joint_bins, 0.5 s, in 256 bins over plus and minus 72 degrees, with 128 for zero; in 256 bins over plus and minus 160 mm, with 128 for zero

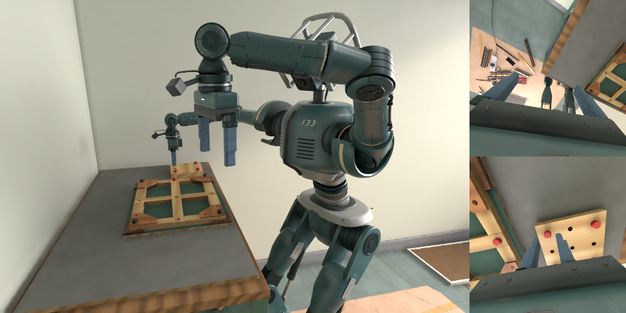R joints 66 90 -70 76 -89 86 1, 356 -630 89, 0 0 -100, -26 -97 0, 32. L joints 137 29 -124 68 -51 99 -151, 511 234 366, 0 0 -100, 0 -100 0, 110. Torso joints 381. Base. Camera 753 777 529, -44 -85 -28, -88 47 -1

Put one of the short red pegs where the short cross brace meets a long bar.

127 120 131 85 126 129 93 75 128 128 128 128 128 128 128 255 128 128 128 128
